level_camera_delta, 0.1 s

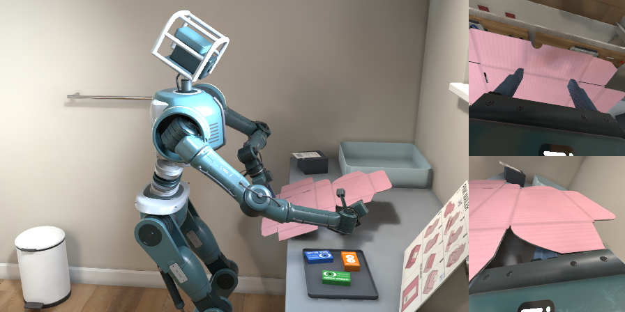R 421 737 1682, 34 16 92, 78 -59 -19, 0. L 142 779 1851, 46 89 -5, 12 -1 99, 89. Base. Camera 1599, 0 31 95, 100 0 0

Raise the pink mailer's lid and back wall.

R500500499500500500500 L528479497499500488500 B500500500
